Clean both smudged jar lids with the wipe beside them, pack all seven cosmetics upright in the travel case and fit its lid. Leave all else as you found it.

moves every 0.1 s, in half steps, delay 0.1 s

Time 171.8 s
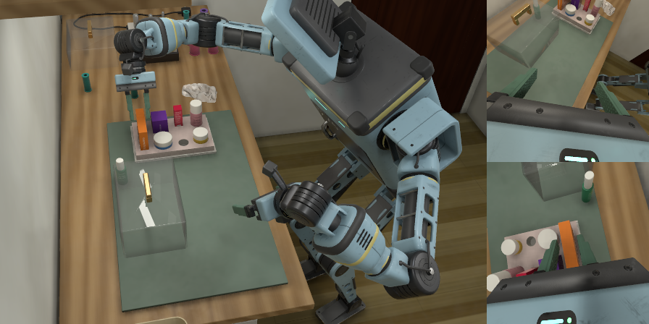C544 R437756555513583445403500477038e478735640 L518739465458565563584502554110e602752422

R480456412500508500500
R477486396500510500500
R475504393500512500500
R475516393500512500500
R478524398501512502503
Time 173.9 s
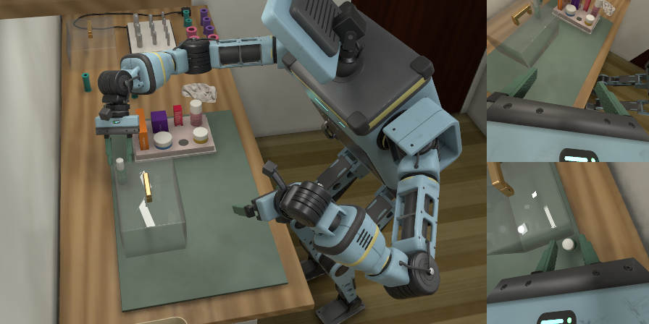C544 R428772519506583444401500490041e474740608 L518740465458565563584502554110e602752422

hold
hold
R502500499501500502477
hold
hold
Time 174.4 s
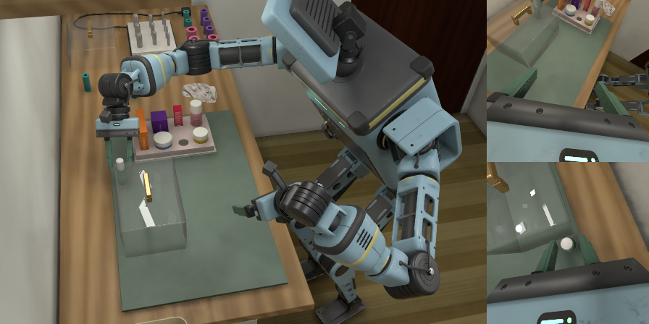C544 R428773519505583444401500490028e474740608 L518740465458565563584502554110e602752422

hold
hold
hold
R501476502500502500500
R508454507500506500500
R526442523500516500500
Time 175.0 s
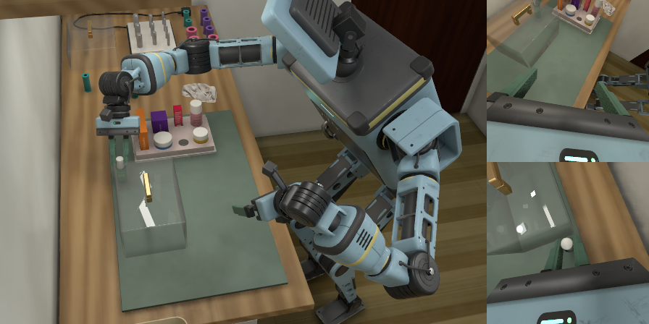C544 R429768519504583444400499492019e474738609 L518740465458565563584502554110e602752422

R545444541499526498500
R555452554499534498500e505482592
R559462557500536500500e509482588
R559466557500536500500e514478584
R559468557499538498500e516480574
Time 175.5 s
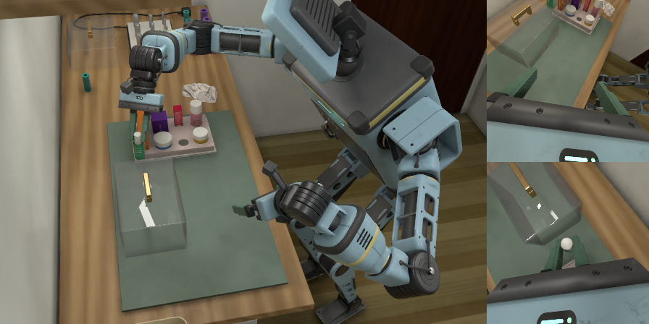C544 R442756532487583445402499522019e476733632 L518740465458565563584502554110e602752422

R559466557499538498500
R559466557502536499500
R559470557502536499500
R559478557500538500500
R556500556500536500500
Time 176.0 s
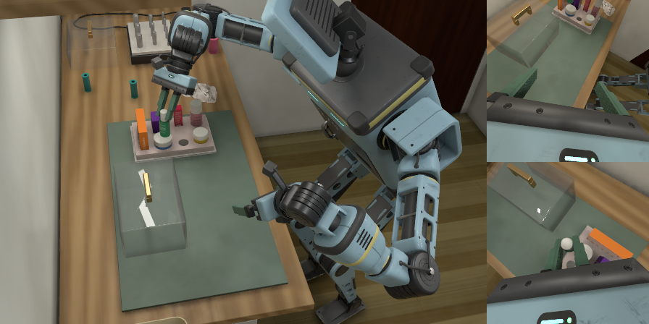C544 R458748547468582453416499554019e481729646 L518740465458565563584502554110e602752422

R550522552501532497500
R534548535501522497500
R519562518502512499500
R508562507
R503552503
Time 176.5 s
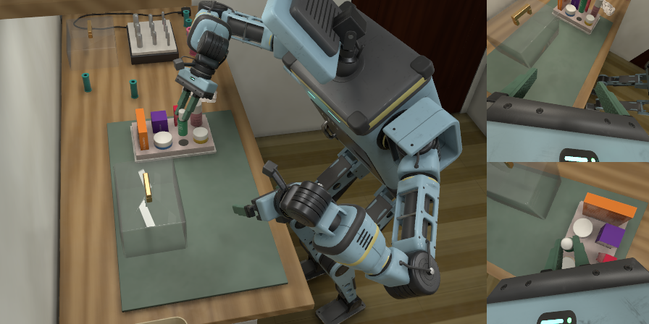C544 R467759555461582459427498568019e484732653 L518740465458565563584502554110e602752422

R501530502
R500510500e502496504
hold
hold
R499504498
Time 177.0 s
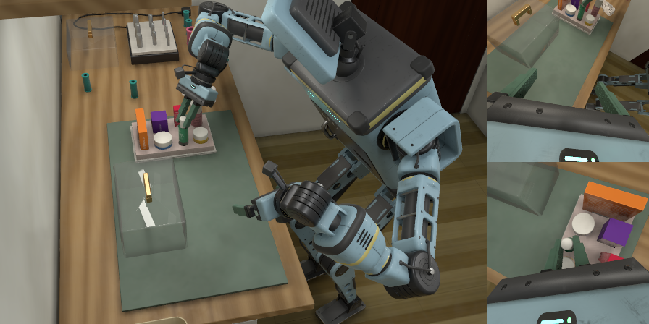C544 R467763555461583459427498568019e485733654 L518740465458565563584502554110e602751422

R499508498
R499510498
R500510500
R502514499
R502518499
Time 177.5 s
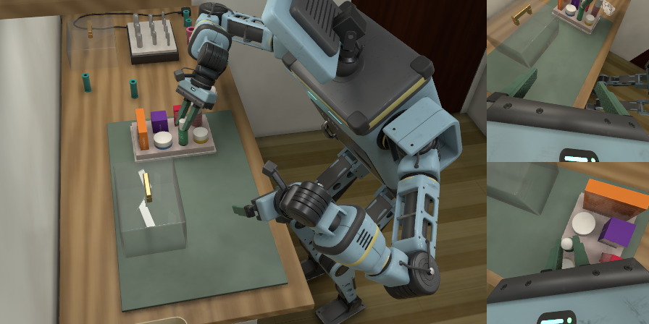C544 R467767555461583459426498568019e485734654 L518740465458565563584502554110e602751422

R500522500
R500522500
R500516500
R500510500
hold
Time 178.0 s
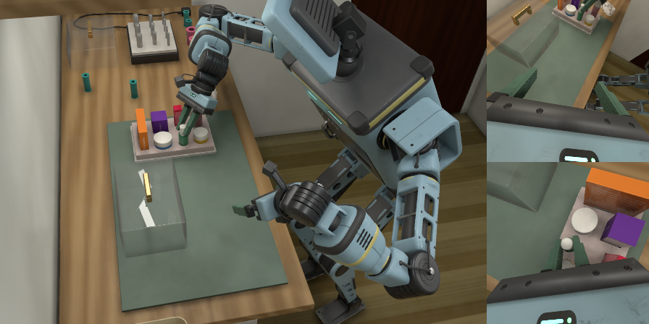C544 R467771555461583459426498568019e485736654 L518740465458565563584502554110e602751422

hold
hold
R500500500500502500511
hold
hold
hold
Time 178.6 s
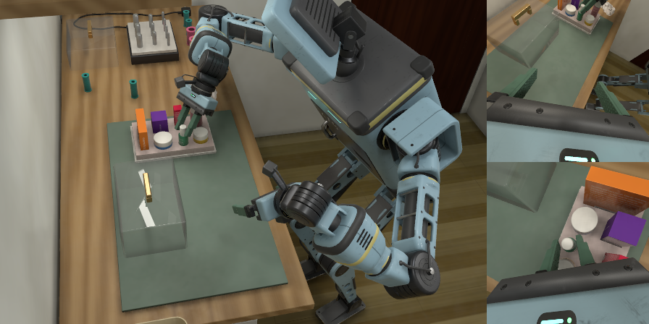C544 R467771555461583460427498568030e485736654 L518740465458565563584502554110e602751422

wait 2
R500476500
R499452494498496501500
R494442468498486501500
R487444438497476499500
R481456416497468499500e471486441
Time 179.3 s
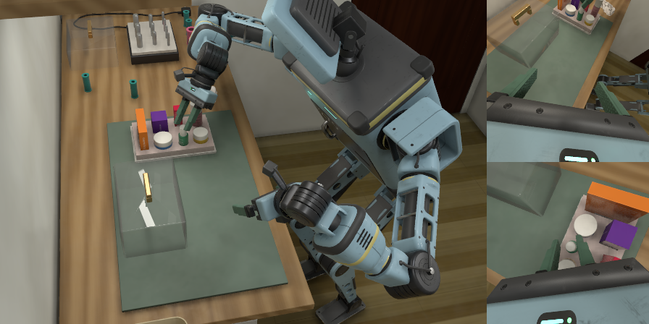C544 R466761550463582456423499563030e482733648 L518739465458565563584502554110e602751422

R481466410496462502500 L499500498
R481474410496462502500
R481474410496462502500
R482474407496462500500
R483474409496464500503
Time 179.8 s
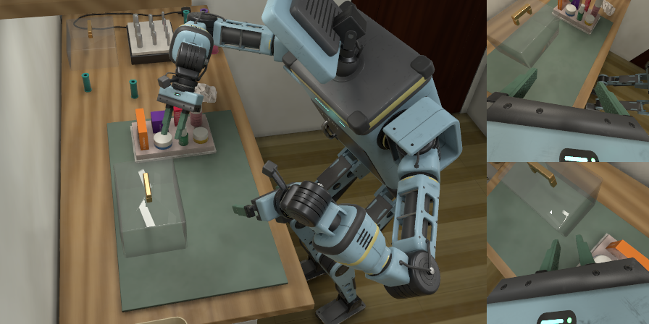C544 R460753526481581445406500533030e475732629 L518740465458565563584502554110e602751422

R481474410496464502500
R481474410495462502500
R481474410495462502500
R482476412496464502500
R481480416496466502500
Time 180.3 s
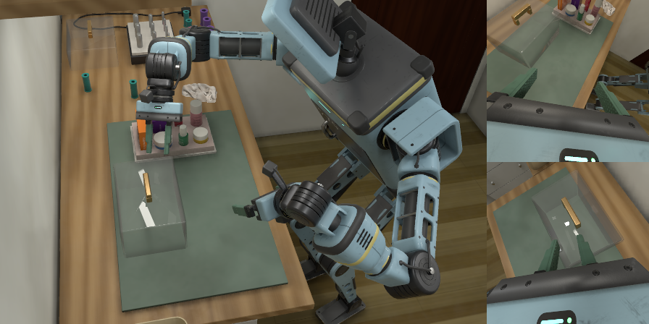C544 R455746502501579439400501499033e474730603 L518740465458565563584502554110e602751422

R481484421496468502500
R486504440496476502500
R492528464497486503500
R494530487499494503500
R497514497
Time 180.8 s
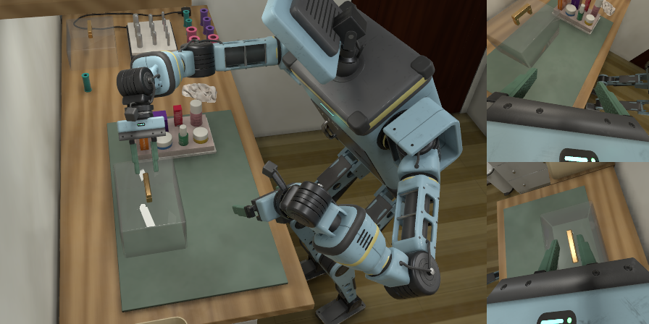C544 R452748486515578439403500476033e477729586 L518740465458565563584502554110e602751422

R500502500500500500500
R500500500
hold
hold
R500516500
R500536500
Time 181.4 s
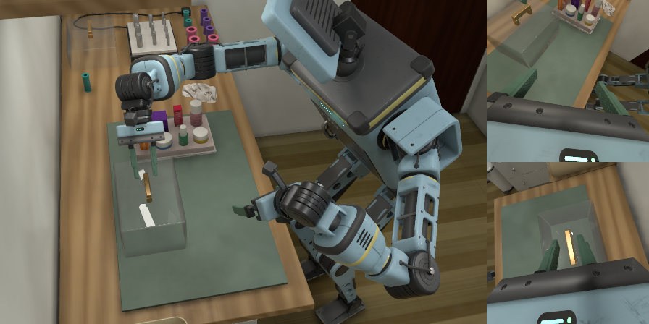C544 R452748486515578439403500476033e477730586 L518740465458565563584502554110e602751422

R500550500
R499550503
R499536503
R500518500
hold
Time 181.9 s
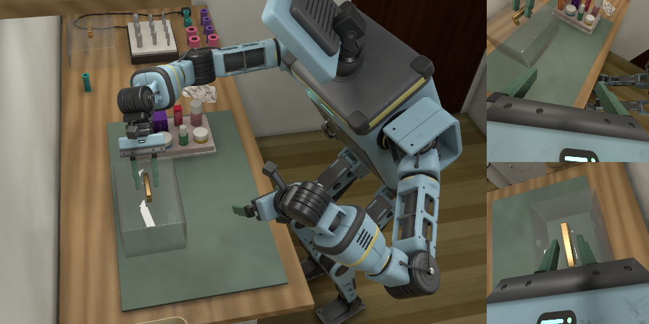C544 R452759487515578439403500476033e477735588 L518740465458565563584502554110e602751422

hold
R500500500500500500466
hold
hold
hold
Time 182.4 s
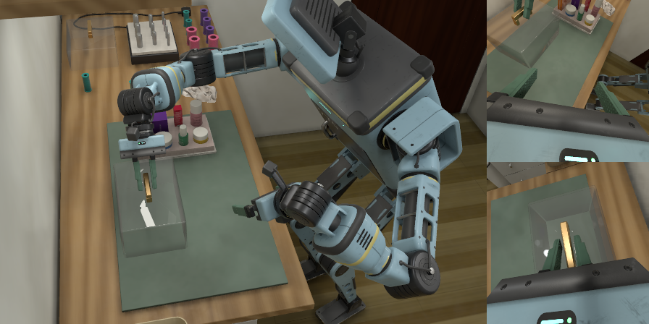C544 R452760486515578439403500476014e477735588 L518740465458565563584502554110e602751422

hold
hold
R500478500
R500452500
R500420500
R502402504500502500500
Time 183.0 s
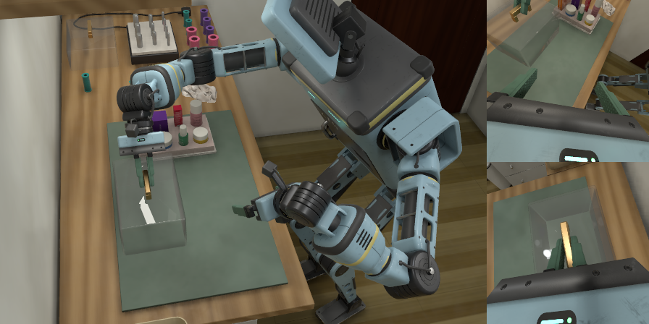C544 R452753486515578439403500476013e477730586 L518740465458565563584502554110e602751422

R502398519498510501500
R502412534498520501500
R501442550500530500500
R502466558499534498500
R501482561500536500500
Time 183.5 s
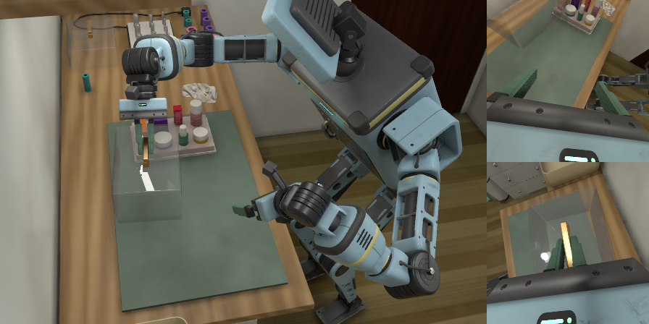C544 R452732494503578437400499494013e475722597 L518740465458565563584502554110e602751423

R502488563500536500500
R504490562500536500500e495486571
R504492562499536498500
R502492563499536498500
R502492563500534500500
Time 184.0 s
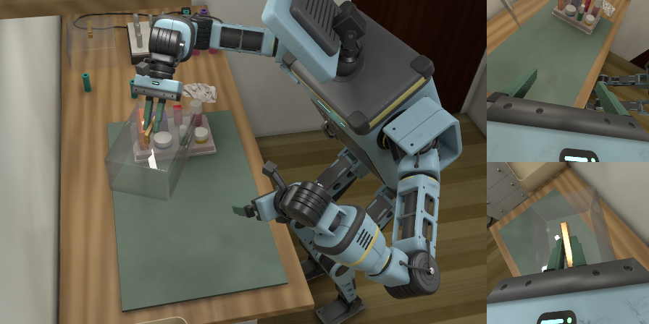C544 R453729511482577439404499528013e474719616 L518739465458565563584502554110e602751422

R502490563500534500500
R502492563502536499500
R502492563502538499500
R504492562500536500500
R505490564500536500500
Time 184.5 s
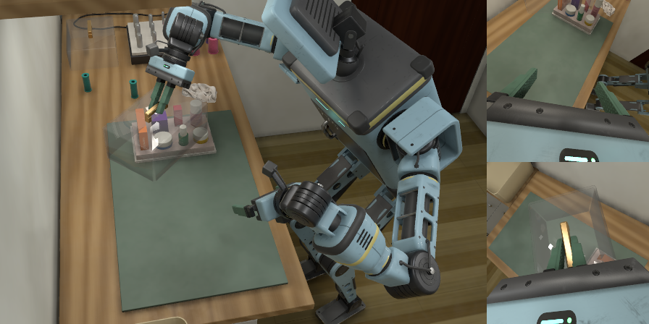C544 R454727528462577449419498558013e476717628 L518740465458565563584502554110e602751422

R503490565499536498500
R503490565500536500500
R503492565500536500500
R506492566500536500500
R504492566500536500500
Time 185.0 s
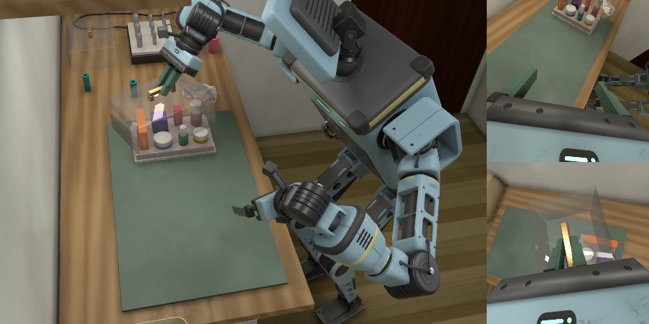C544 R455725547446577466446499584013e479715636 L518740465458565563584502554110e602751422

R506494566500536500500e512486527
R505504564500536500500
R504524557500532500500
R504544547500526500500
R503560530502516499500
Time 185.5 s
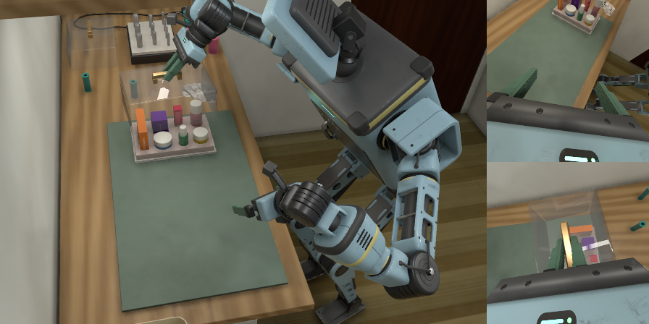C544 R456727562438576483472499596013e481715644 L518739465458565563584502554110e602752422

R501566513
R501566502500502500500
R502564499
R502558499e502518510
R500548500
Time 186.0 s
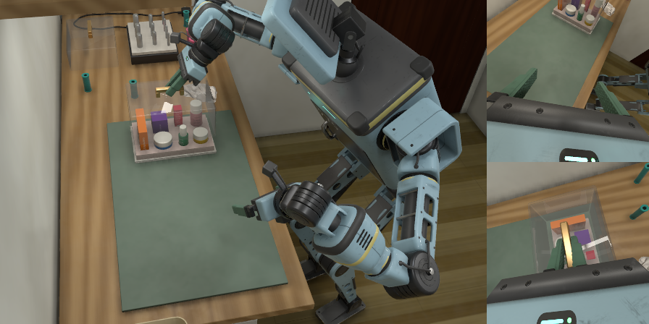C544 R457745565437576486477499597013e482722647 L518740465458565563584502554110e602752422

R500526500
hold
hold
R500504500
R500508500
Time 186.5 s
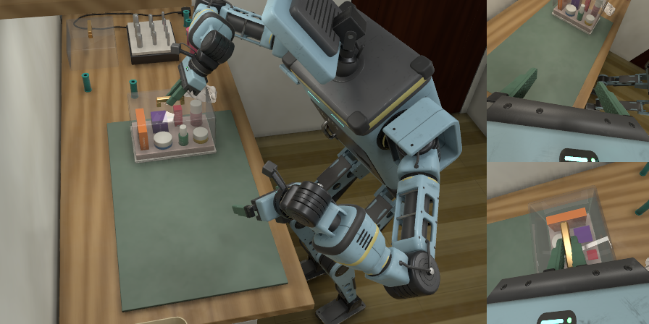C544 R457750565437576486477499597013e482724648 L518740465458565563584502554110e602751422

R501510502
R500510500
R500512500
R500514500
R501516502
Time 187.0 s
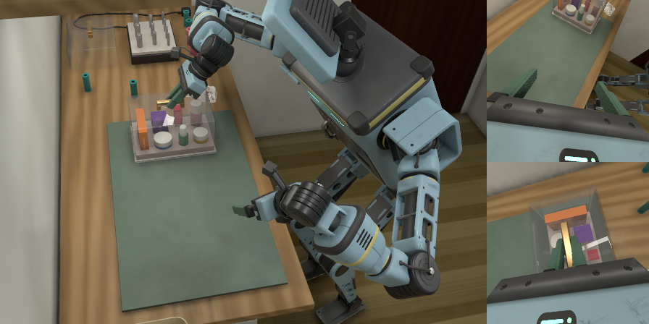C544 R456754565437576486477499597013e482725648 L518740465458565563584502554110e602751422

R502514499
R502512499
R502508499
R500506500
R500506500
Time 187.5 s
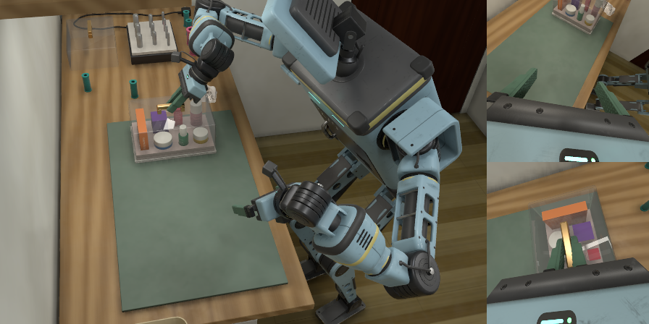C544 R457757565437577486477499597013e482727648 L518739465458565563584502554110e602751422

hold
hold
R500506500500500500520
hold
hold
hold
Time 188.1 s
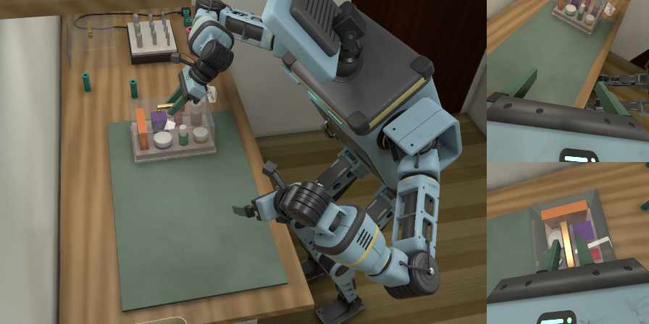C544 R457758565437577486477499597033e482727648 L518740465458565563584502554110e602751422

hold
hold
R500478500
R500454500
R500428500
R500410500e499458487 Le500500500
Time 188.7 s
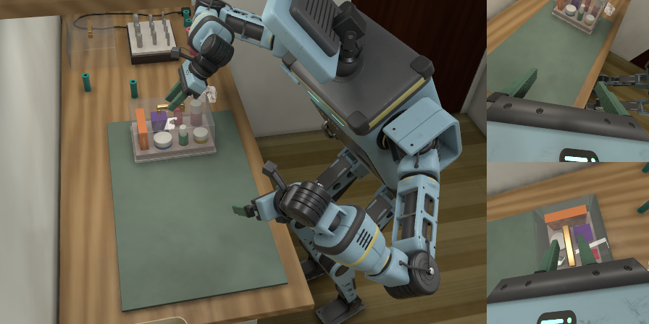C544 R457749565437577486477499597033e482724647 L518740465458565563584502554110e602751422

R500402500503500501500e498452481
R499406498e498456481
R497422499
R498442501
R500470500
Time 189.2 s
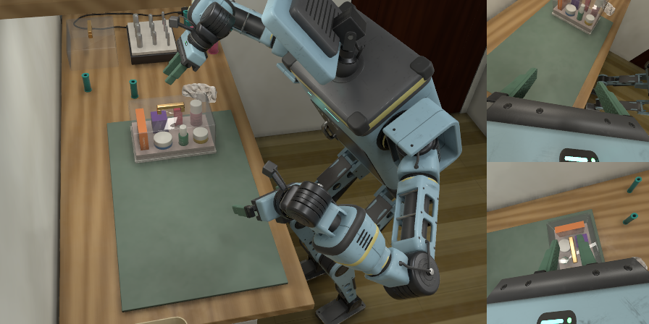C544 R456726565437577487477498597033e481713643 L518739465458565563584502554110e602752422

R500490500
hold
hold
hold
hold
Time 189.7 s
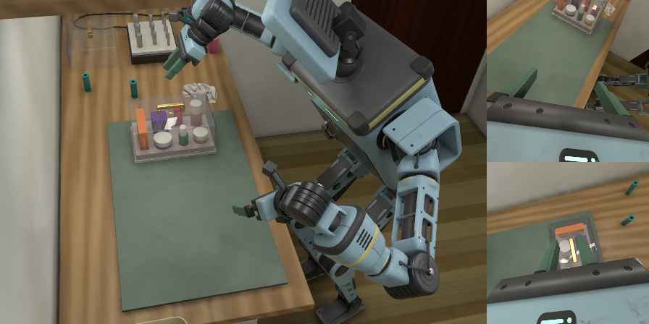C544 R456725565437577487477497597033e481713643 L518739465458565563584502554110e602752422

hold
hold
hold
hold
hold
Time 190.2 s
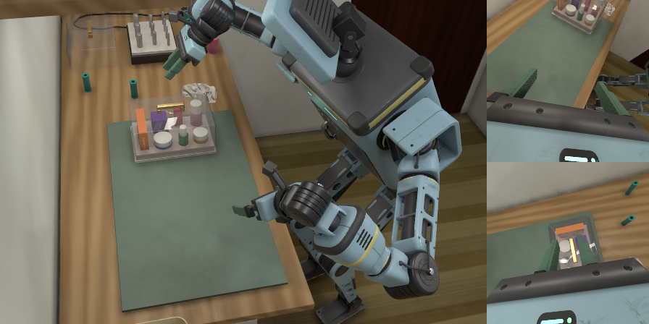C544 R456725565437577487477497597033e481713643 L518740465458565563584502554110e602752422

done
